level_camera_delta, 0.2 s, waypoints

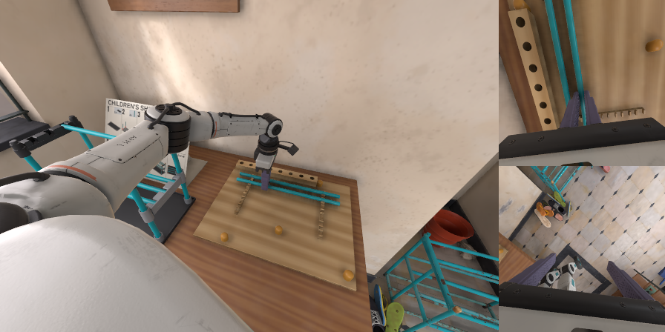R 470 307 -179, 0 100 0, 26 0 -97, 128. L 63 544 535, 0 100 0, -33 1 -95, 13. Base. Head 40 40. Camera 573, 0 64 77, 100 0 0

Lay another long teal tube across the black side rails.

R500500500 L500480500500500500487 E499500
